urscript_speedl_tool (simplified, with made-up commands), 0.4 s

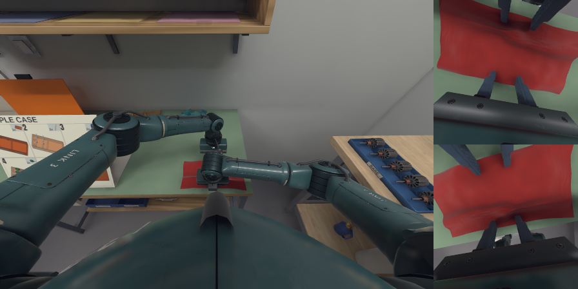R -15 555 279, -1 98 21, 100 1 0, 41. L -15 551 391, -1 99 -14, -100 -1 0, 42. Base. Head 0 48. Camera 576, 0 74 67, 100 0 0

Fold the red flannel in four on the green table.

right: speedl(in_tool([-0.007, 0.000, 0.018, 0.00, 0.03, -0.02]), a=5)
right: rq_move(161)
left: speedl(in_tool([-0.004, 0.000, 0.026, 0.00, 0.00, 0.00]), a=5)
left: rq_move(157)
set_base([0.000, 0.000, 0.000])
set_head([0.00, 0.00])
